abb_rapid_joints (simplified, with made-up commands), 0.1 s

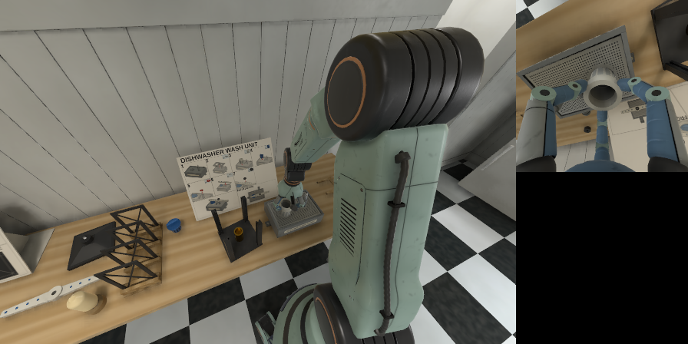R joints 22 14 129 6 29 -57, 335 -138 124, 3 0 -100, 87 49 2, 50, tips 0 -32 145, 29 17 146, -29 17 146. Torso joints 290. Base. Camera 41 169 724, 61 -35 -71, -50 -86 0
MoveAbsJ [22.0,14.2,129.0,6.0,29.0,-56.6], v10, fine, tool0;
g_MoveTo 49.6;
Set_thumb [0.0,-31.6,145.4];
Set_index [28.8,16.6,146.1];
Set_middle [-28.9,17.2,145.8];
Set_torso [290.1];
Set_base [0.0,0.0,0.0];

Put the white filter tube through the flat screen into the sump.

MoveAbsJ [22.0,14.7,129.2,6.3,28.0,-48.1], v40, fine, tool0;
g_MoveTo 35.2;
Set_thumb [0.0,-2.6,132.3];
Set_index [-7.6,-6.0,123.0];
Set_middle [8.6,-3.3,122.8];
Set_base [0.0,-0.1,0.0];
